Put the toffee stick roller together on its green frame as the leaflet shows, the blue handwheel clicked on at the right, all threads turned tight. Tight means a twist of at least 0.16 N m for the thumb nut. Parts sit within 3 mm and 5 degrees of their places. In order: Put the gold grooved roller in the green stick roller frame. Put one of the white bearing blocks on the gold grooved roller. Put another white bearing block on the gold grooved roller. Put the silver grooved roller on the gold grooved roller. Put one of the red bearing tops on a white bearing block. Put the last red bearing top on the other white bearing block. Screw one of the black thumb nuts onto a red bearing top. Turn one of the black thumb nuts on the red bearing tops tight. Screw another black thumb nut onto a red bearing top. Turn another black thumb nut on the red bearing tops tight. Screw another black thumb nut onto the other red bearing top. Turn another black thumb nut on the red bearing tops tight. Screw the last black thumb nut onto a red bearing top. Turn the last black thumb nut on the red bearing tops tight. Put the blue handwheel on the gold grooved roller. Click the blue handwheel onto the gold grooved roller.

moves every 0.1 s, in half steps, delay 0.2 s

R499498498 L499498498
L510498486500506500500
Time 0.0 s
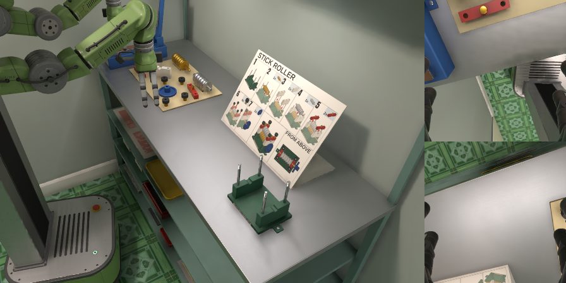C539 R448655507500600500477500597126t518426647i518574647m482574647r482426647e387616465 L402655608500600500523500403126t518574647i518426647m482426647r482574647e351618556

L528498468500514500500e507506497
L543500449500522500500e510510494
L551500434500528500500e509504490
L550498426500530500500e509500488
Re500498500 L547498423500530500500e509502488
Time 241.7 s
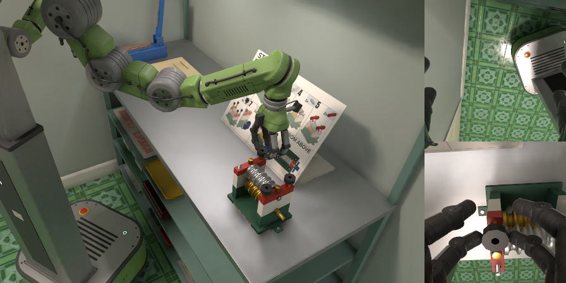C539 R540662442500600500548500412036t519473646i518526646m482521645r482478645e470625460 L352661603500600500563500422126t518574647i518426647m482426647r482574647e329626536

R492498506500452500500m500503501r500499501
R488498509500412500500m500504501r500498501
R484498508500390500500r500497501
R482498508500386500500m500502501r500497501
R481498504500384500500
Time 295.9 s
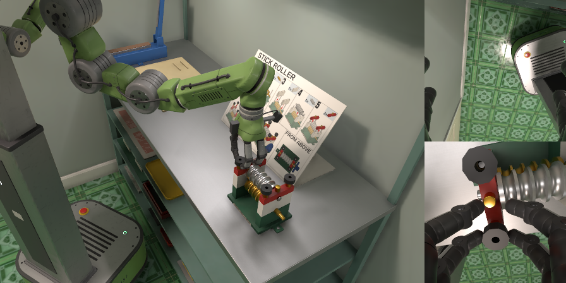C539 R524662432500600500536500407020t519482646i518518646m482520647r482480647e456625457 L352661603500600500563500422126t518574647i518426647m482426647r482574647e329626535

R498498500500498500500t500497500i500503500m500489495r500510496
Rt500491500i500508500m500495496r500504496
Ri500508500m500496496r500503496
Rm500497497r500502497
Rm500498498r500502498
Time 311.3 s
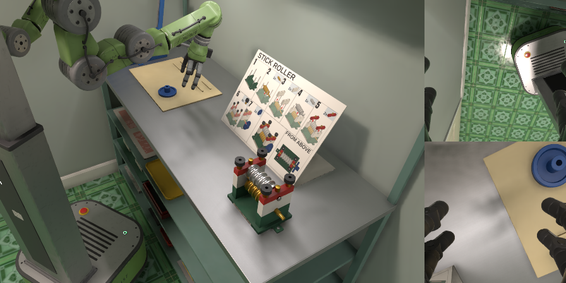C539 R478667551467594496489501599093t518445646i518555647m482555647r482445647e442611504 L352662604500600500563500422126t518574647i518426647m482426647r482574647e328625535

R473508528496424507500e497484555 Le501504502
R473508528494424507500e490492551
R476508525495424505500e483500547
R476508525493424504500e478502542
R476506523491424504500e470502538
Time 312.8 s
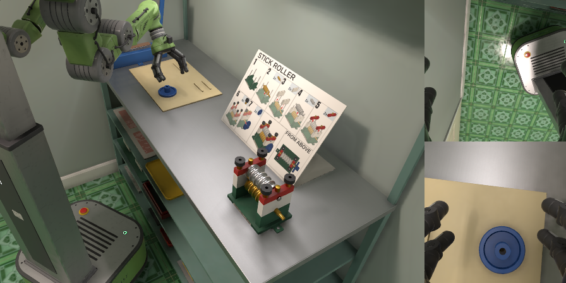C539 R460674571539582458427500432093t518445646i518555647m482555647r482445647e420615522 L351662604500600500563500422126t518574647i518426647m482426647r482574647e329626535

R483526510498432491500
R486532507497442493500
R493522504499466496500
Re497524485
hold
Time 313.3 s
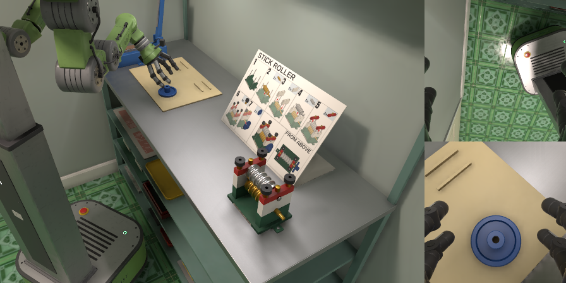C539 R456679576563577489483499401093t518445646i518555647m482555647r482445647e412625506 L351662604500600500563500422126t518574647i518426647m482426647r482574647e329626535

hold
R499520494
R499542494
R501550494
R501546496502498500500
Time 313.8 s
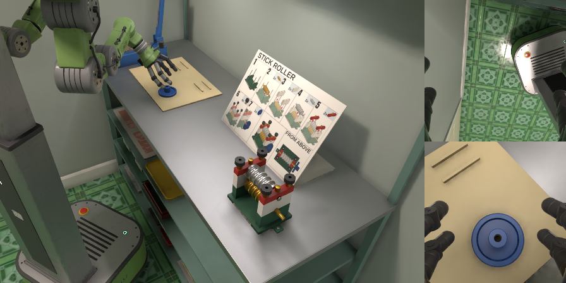C539 R456682576564576492488499401093t518445646i518555647m482555647r482445647e412627505 L352662604500600500563500422126t518574647i518426647m482426647r482574647e329626535

R499538498
R499526498
R500512498
hold
hold
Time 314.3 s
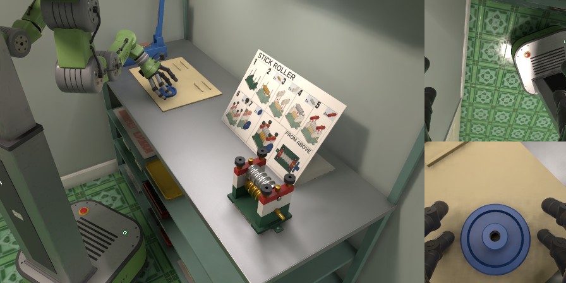C539 R456693576564576492488500401093t518445646i518555647m482555646r482446646e412632505 L352662604500600500563500422126t518574647i518426647m482426647r482574647e329626535

Rr500499500
Rt500507500i500498500m500496500r500503500
Rt500508500i500492500m500491500r500508500
Ri500489500m500488500r500511500
Rt500497500i500499500m500497501r500503500
Rt500507500i500488500m500483501r500517500
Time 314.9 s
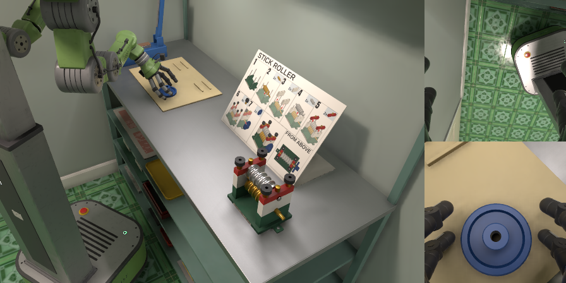C539 R456693576564576493489500401083t518452646i518551647m482554646r482447646e412632505 L352662604500600500563500422126t518574647i518426647m482426647r482574647e329626535

Rt500522498i500468495m500463496r500536495
Rt500538492i500449485m500444485r500554485
Rt500534490i500454482m500443481r500551481
R500506498t500484502i500523503m500495500r500498500
Rt500472506m500495500
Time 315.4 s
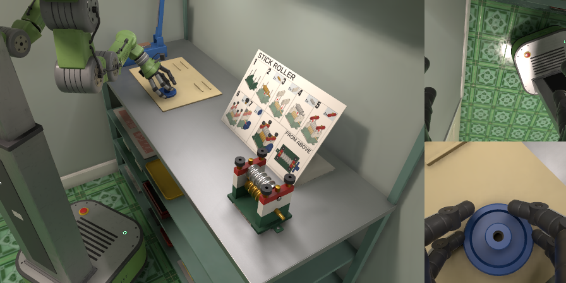C539 R456693576564576493489500401016t518480643i518511640m482547646r482459646e412632505 L351662603500600500563500422126t518574647i518426647m482426647r482574647e329626535

Rm500494500
Rm500493500r500500501
Rm500492500
Rm500491500
R501504496
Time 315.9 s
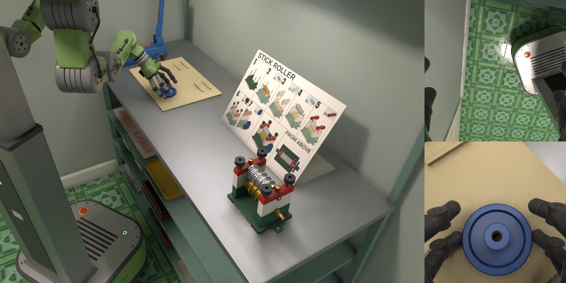C539 R456693576564576493489500401068t518458646i518542646m482547646r482456646e412632505 L351662604500600500563500422126t518574647i518426647m482426647r482574647e329626536

R501498496m500490500
R500486498m500489500
R500468498r500503500
R500452498m500491500r500506500
R499444498r500507500
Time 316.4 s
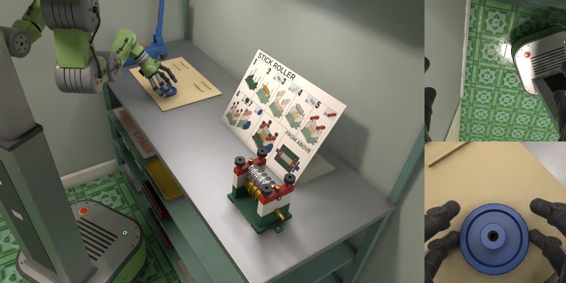C539 R456692576564577493489500401070t518457646i518543646m482543647r482452647e412632504 L352662604500600500563500422126t518574647i518426647m482426647r482574647e329626535

R499446498r500509500
R499466498m500493500r500510500
R500488498r500511499
Rr500512499
Rr500512499
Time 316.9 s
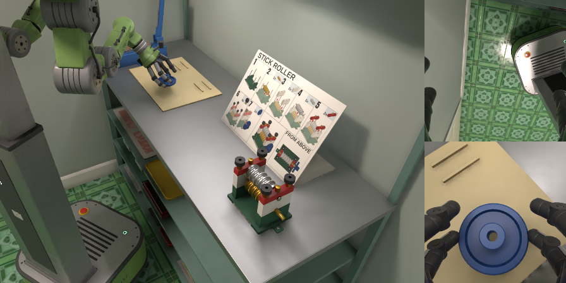C539 R456680576564577493489500401070t518457646i518543646m482543647r482452647e412628503 L351662604500600500563500422126t518574647i518426647m482426647r482574647e329626535

Rm500492499r500512499
Rr500512499
R501498496m500491499r500512499
Rm500490499r500512499
Rr500513499
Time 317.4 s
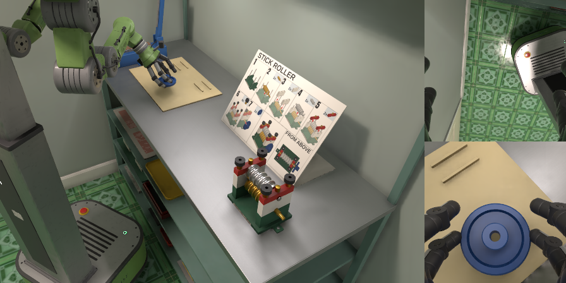C539 R456680576564576493488500401070t518457646i518543646m482545647r482455646e412627504 L352662604500600500563500422126t518574647i518426647m482426647r482574647e329626535

Rm500489499
hold
Rm500488499r500513500
R501494496r500514500e500500502 L499494498e500490498
R501480496m500487499e500486502 L500480498e500476498
R499464498e500470502 L500464498e500464500
R499454498m500486499r500515499e500462502 L500454498e500458500
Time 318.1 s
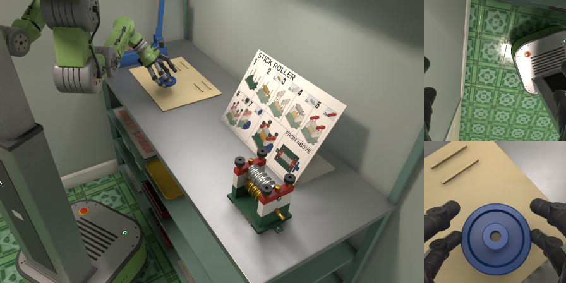C539 R456680576564576492488500401070t518457646i518543646m482545647r482455647e412627503 L351661604500600500563500422126t518574647i518426647m482426647r482574647e329625535

R500454498e501460502 L499454498e500458500
R500464498m500485499e501460502 L499462498e500464500
R500480498e501472504 L500480498e500478500
Rr500516498 L500494498e500492498
Rm500484498 Le500500498
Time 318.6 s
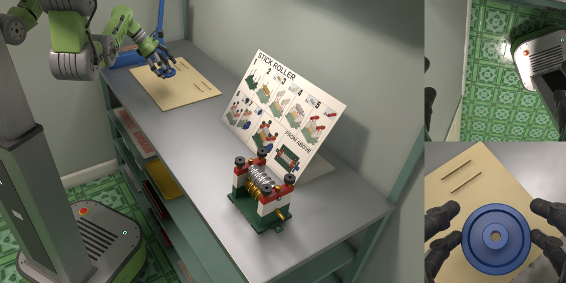C539 R456669576564576493488500401070t518457646i518543646m482545647r482455647e412618503 L351650604500600500563500422126t518574647i518426647m482426647r482574647e328615535

hold
Rm500483498r500516498
Rr500517498
Rm500483498
Rm500482498
Rr500518498 B499499500
B498497500
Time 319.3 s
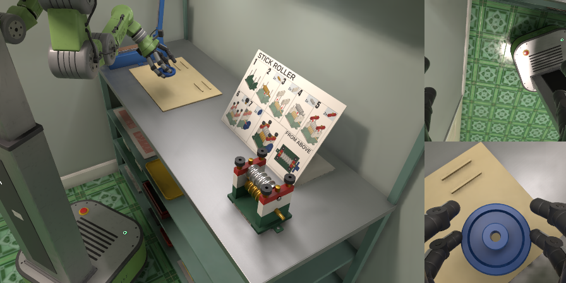C539 R456669576564576493488500401070t518457646i518543646m482545646r482455647e412617503 L351650604500600500563500422126t518574647i518426647m482426647r482574647e328614535

Rm500481498 B498496499
B497496499
Rr500519498 B496495499
Rm500480498 B496493499
B496492499
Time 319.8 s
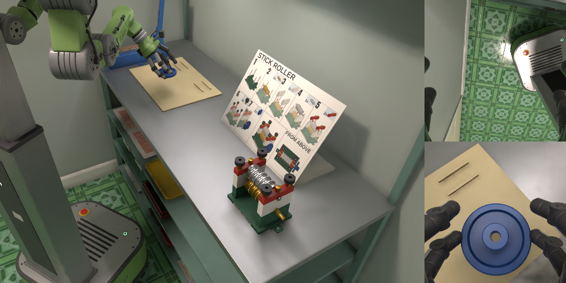C539 R457669574564576492488500401070t518457646i518543646m482545646r482455647e413617502 L353650602500600500563500422126t518574647i518426647m482426647r482574647e329614533

B495492499
Rm500479498r500520497 B495492499
B495492499
B494491498
Rm500478498 B494491498
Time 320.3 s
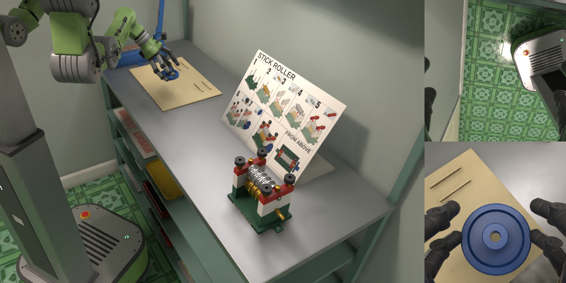C539 R460669569564576492488500401070t518457646i518543646m482545646r482456647e415617497 L356650598500600500562500422126t518574647i518426647m482426647r482574647e332614530

Rr500521497 B494491499
B495492499
B495492499
Rm500477497 B495492498
Rr500522497 B495492499
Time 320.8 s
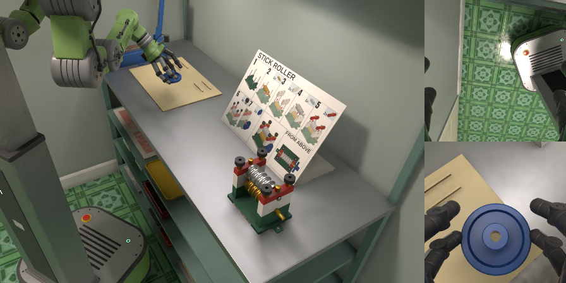C539 R463669564564576492487500401070t518457646i518543646m482545647r482456646e418617492 L359650593500600500562500421126t518574647i518426647m482426647r482574647e335614525

B496493499
Rm500476497 B496495499
Rr500523497 B497496499
B498496500
hold
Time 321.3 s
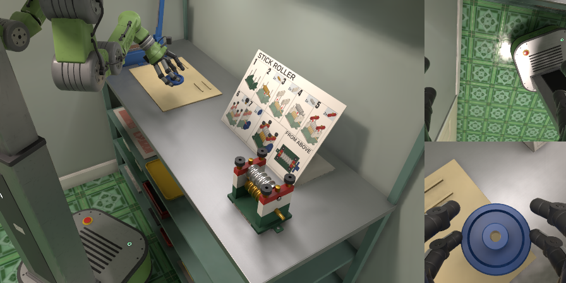C539 R466669559564577492487500401070t518457646i518543646m482545647r482456646e420617488 L362650589500600500561500421126t518574647i518426647m482426647r482574647e337614521

Rm500475497 B499499500
Rr500524497
B499499499
B499498499
Rm500474497 B498497499
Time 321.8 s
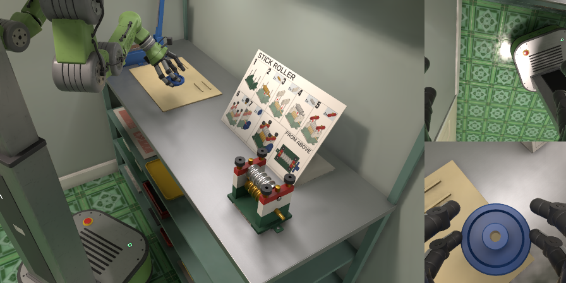C539 R466669559564576492487500401070t518457646i518543646m482544647r482456646e421617487 L362650588500600500561500421126t518574647i518426647m482426647r482574647e338614520

B497495500
Rm500474496r500525496 B497494500
B496494499
Rm500474496 B495494498
Rm500473496r500526496 B495492499
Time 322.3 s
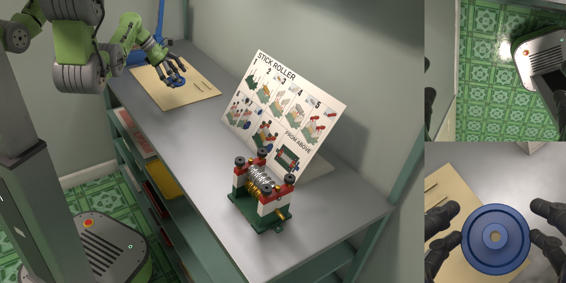C539 R468669556564576491487500401070t518457646i518543646m482544647r482455646e422617485 L363650586500600500561500421126t518574647i518426647m482426647r482574647e339614518

B495492499
B495492499
Rr500527496 B495491498
B494491499
Rm500472495 B494491499
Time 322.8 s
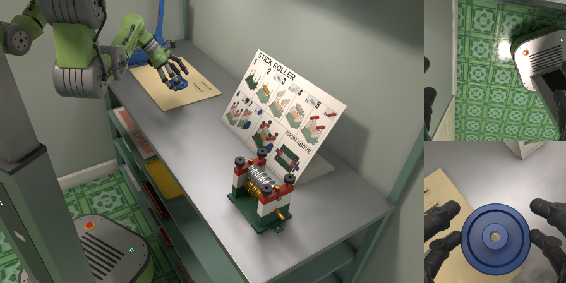C539 R470669551564576491486500401070t518457646i518543646m482544647r482455646e424617480 L366650581500600500561500421126t518574647i518426647m482426647r482574647e341614514

B494491499
Rr500528496 B495491498
B495492498
B495493499
Rr500529496 B496493499
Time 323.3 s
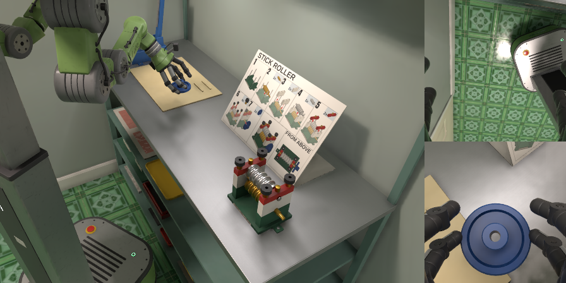C539 R473669545564576491486500401070t518457646i518543646m482544647r482455646e427617475 L370650576500600500560500420126t518574647i518426647m482426647r482574647e344614509

B496494499
Rm500471494 B497495499
Rr500529495 B497496499
Rr500530495 B498497500
B499498500
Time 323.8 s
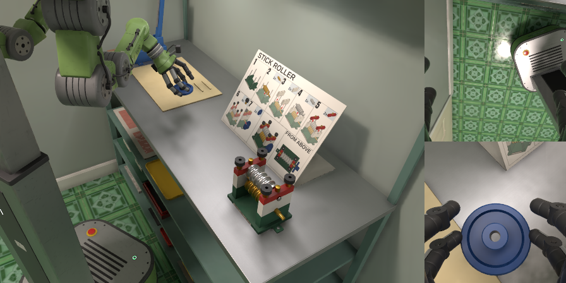C539 R476669542564576491485500401070t518457646i518543646m482544647r482455647e429617471 L372650573500600500560500420126t518574647i518426647m482426647r482574647e346614505

hold
B500499500
Rm500471494r500531494 B499499500
B498498500
Rm500470494 B497496499
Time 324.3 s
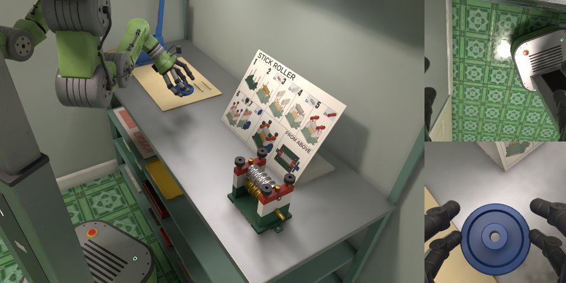C539 R476669541564576490485500401070t518457646i518543646m482544646r482455647e430617470 L373650572500600500560500420126t518574647i518426647m482426647r482574647e347614504

Rr500532494 B497495499
B497494499
B496494499
B495493499
Rr500533493 B495492499
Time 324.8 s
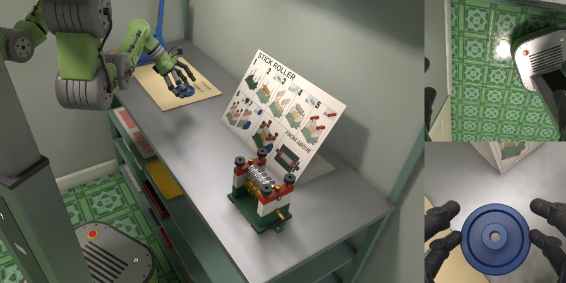C539 R478669538564576490485500401070t518457646i518543646m482544646r482455647e431617468 L374650570500600500560500420126t518574647i518426647m482426647r482574647e348614502

B495491499
B494491498
Rm500469494r500533493 B494491498
Rr500534493 B495491499
B495491499
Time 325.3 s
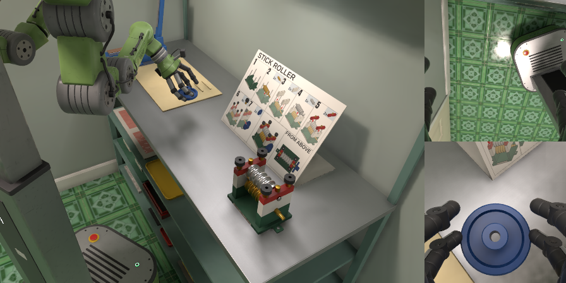C539 R480669533564576490484500401070t518457646i518543646m482544646r482456647e433617463 L377650565500600500559500420126t518574647i518426647m482426647r482574647e351614498

B494492499
B494492498
Rr500534492 B495492499
Rm500468494r500535492 B496493499
B496494499
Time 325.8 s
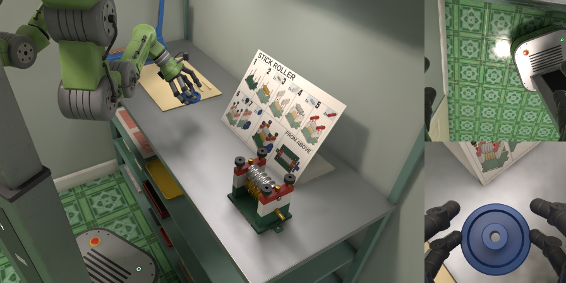C539 R483669527564576490484500401070t518457646i518543646m482544646r482456647e436617457 L380650560500600500559500419126t518574647i518426647m482426647r482574647e354614493

B496495499
B497495499
Rr500535492 B498496499
B499497500
Rm500467493
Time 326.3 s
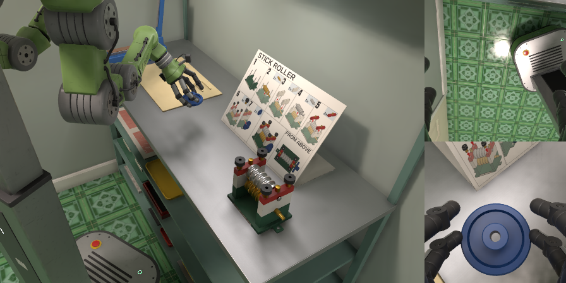C539 R485669524564576489484500401070t518457646i518543646m482544646r482456646e438617454 L382650557500600500559500419126t518574647i518426647m482426647r482574647e356614490

hold
Rr500536491 B499499499
B498498499
B498497500
Rm500466493 B498496500
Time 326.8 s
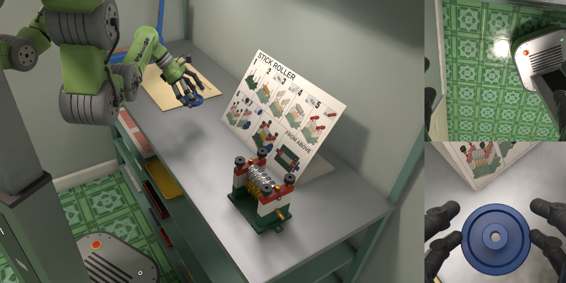C539 R486669523564576489483500401070t518457646i518543646m482544646r482456646e438617453 L383650556500600500559500419126t518574647i518426647m482426647r482574647e356614489

B497495499
B496494499
Rm500465493r500536491 B495493499
B495492499
B495492498
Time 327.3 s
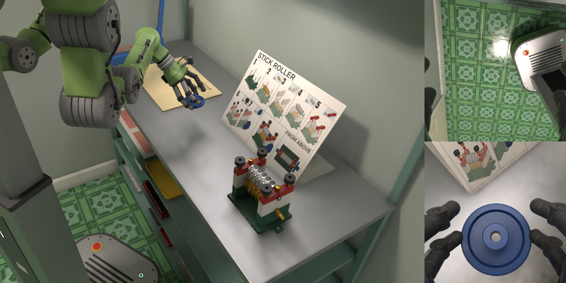C539 R487669520564576489483500401070t518457646i518543646m482544646r482456646e439617450 L384650553500600500559500419126t518574647i518426647m482426647r482574647e357614486

Rr500537491 B495492498
B494491499
Rm500464492 B494491499
B494491499
B495491498
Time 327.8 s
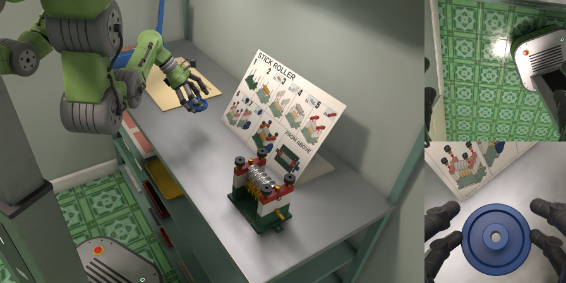C539 R490669515563576489483500401070t518457646i518543646m482544646r482456646e442617445 L387650548500600500558500419126t518574647i518426647m482426647r482574647e360614482

B495491499
Rm500463492 B495492499
Rr500538491 B495493499
B496494498
B496494499
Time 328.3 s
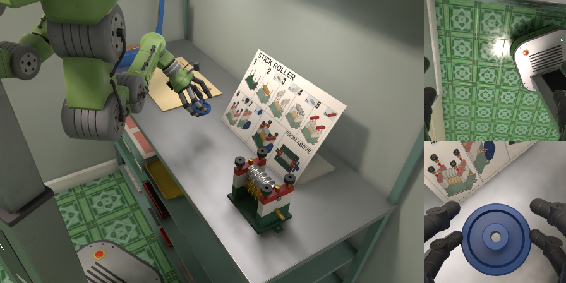C539 R493669509563577489482500402070t518457646i518543646m482544646r482456646e444617440 L390650543500600500558500418126t518574647i518426647m482426647r482574647e363614477

B496495499
Rm500462491 B497496500
B498497500
hold
B500499499
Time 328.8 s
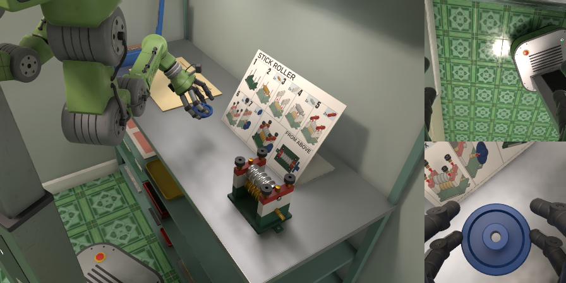C539 R494669506563576488482500402070t518457646i518543646m482544646r482456646e446617437 L392650540500600500557500418126t518574647i518426647m482426647r482574647e364614474

Rr500539491 B500499499
Rm500461491 B499498500
B498497500
B498496499
B497496499
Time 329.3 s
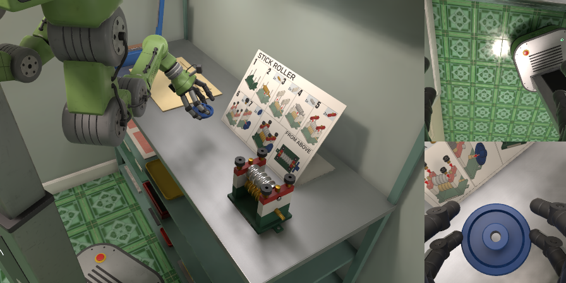C539 R495669505563576488482500402070t518457646i518543646m482544646r482456646e446617436 L392650540500600500557500418126t518574647i518426647m482426647r482574647e365614473

B496495499
B496493499
Rm500460490 B496492499
B495492499
B494492499
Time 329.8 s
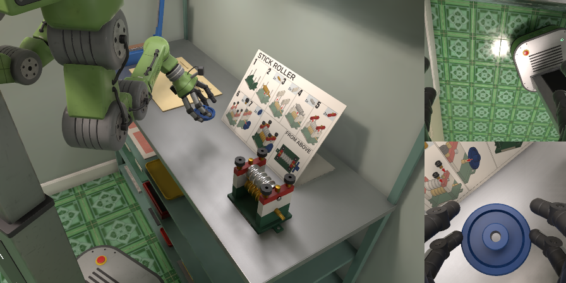C539 R497669501563576488481500402070t518457646i518543646m482544646r482456646e448617433 L394650537500600500557500418126t518574647i518426647m482426647r482574647e366614470

B494491499
B495491499
B495491498
B494491498
B494492499
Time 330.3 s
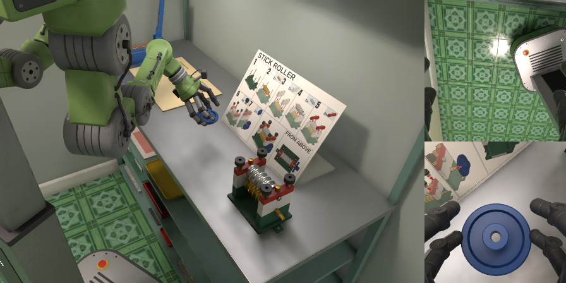C539 R499669496563576488481500402070t518457646i518543646m482544646r482456646e450617427 L397650531500600500557500418126t518574647i518426647m482426647r482574647e369614465

B495492499
B495492499
B495493499
B496494499
B497494499
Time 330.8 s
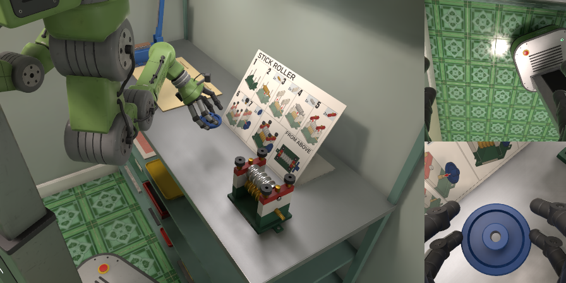C539 R502669491563576488481500402070t518457646i518543646m482544646r482456646e452617422 L400650527500600500556500417126t518574647i518426647m482426647r482574647e371614460

B497495499
B498497499
B499498499
hold
B499499500
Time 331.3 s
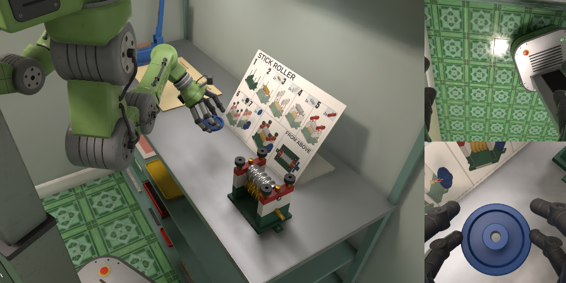C539 R504669487563577487480500402070t518457646i518543646m482544646r482456646e454617419 L402650524500600500556500417126t518574647i518426647m482426647r482574647e373614458

hold
B499498500
B498497500
B497495499
B496495499
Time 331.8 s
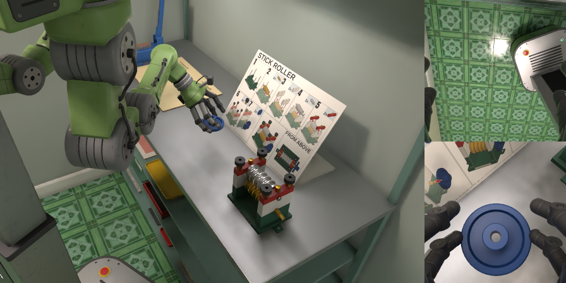C539 R504669487563576487480500402070t518457646i518543646m482544646r482456646e454617418 L402650523500600500556500417126t518574647i518426647m482426647r482574647e373614457

B496494499
B496493499
B495492499
B495492499
B495492499
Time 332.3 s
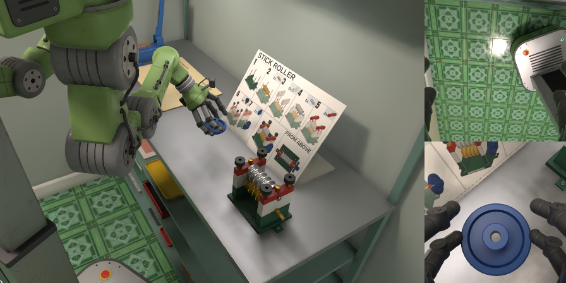C539 R506669483563576487480500402070t518457646i518543646m482544646r482456646e456617415 L404650520500600500556500417126t518574647i518426647m482426647r482574647e375614454

B495491498
B494491498
B494491499
B494491499
B495491499
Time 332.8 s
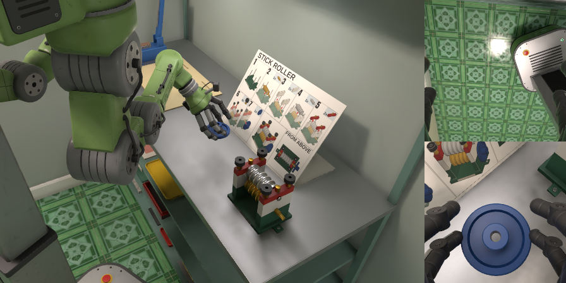C539 R509669477563576487479500402070t518457646i518543646m482544646r482456646e458617410 L407650515500600500555500417126t518574647i518426647m482426647r482574647e377614449

B495492499
B495493499
B495493498
B496494499
B497495499
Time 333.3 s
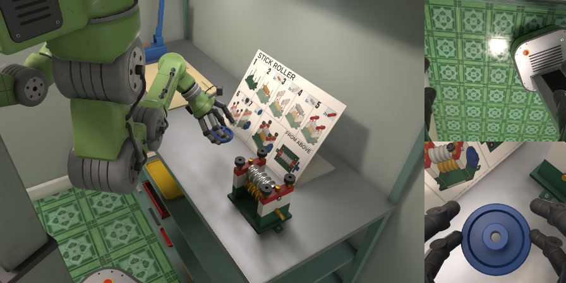C539 R511669472563576486479500402070t518457646i518543646m482544646r482456646e460617405 L410650510500600500555500416126t518574647i518426647m482426647r482574647e380614444

B497496499
B498496499
hold
hold
B497496500
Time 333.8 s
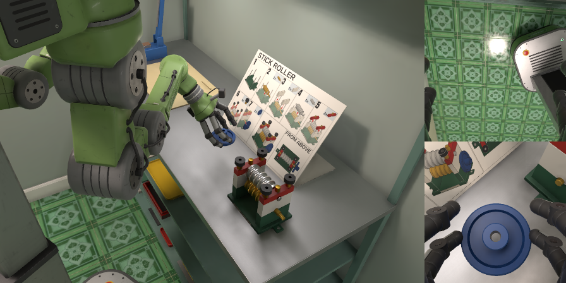C539 R512669469563576486479500402070t518457646i518543646m482544646r482456646e461617401 L411650507500600500555500416126t518574647i518426647m482426647r482574647e381614441

B494490499
B492488498
B495492498
hold
hold
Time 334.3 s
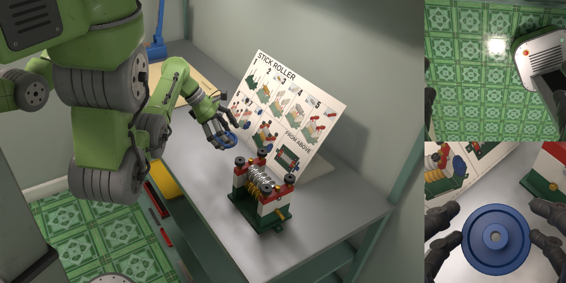C539 R514669465563576486478500402070t518457646i518543646m482544646r482456646e463617398 L413650503500600500554500416126t518574647i518426647m482426647r482574647e383614438

hold
hold
hold
hold
hold
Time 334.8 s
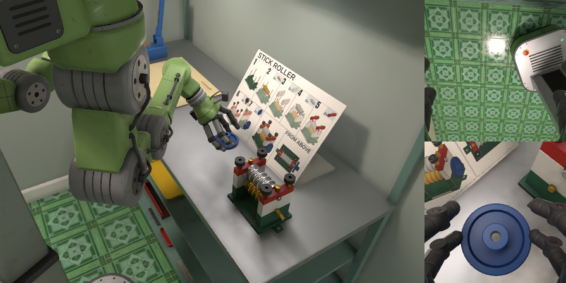C539 R515669465563576486478500402070t518457646i518543646m482544646r482456646e463617397 L413651504500600500554500416126t518574647i518426647m482426647r482574647e384614437

hold
hold
hold
hold
hold
